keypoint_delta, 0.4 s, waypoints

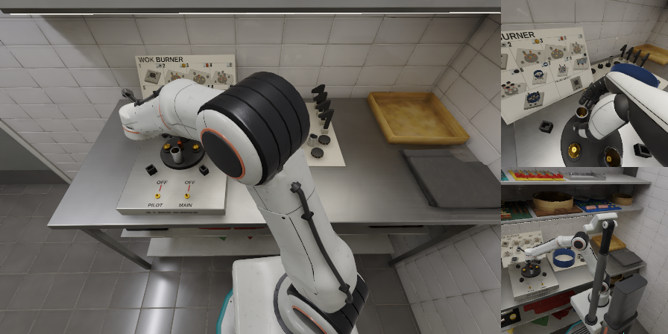R -262 576 617, -32 87 38, 77 0 64, 48, tips 21 31 177, 33 101 178, 9 101 178, -14 58 92, -31 56 84. Base. Camera 711, 0 80 61, 100 0 0

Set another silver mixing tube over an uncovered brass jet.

R534451509499503482499503495t500498500i500502500m500502500r500500501l501500499 B500500500
